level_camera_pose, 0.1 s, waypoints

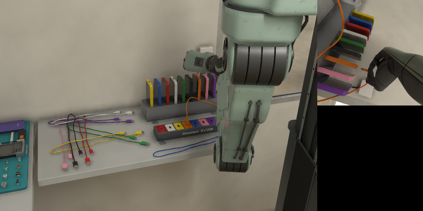R 155 560 1403, 19 34 92, -97 -10 23, 0, tips 22 49 129, 26 63 132, 8 54 75, -14 52 67. Camera 1612, 0 47 88, 100 1 0
R539640601519534592403490523000t500500500i500500500m500500500r500500500

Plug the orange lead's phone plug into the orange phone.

R539640600519525595403488522000t502514491i502485489
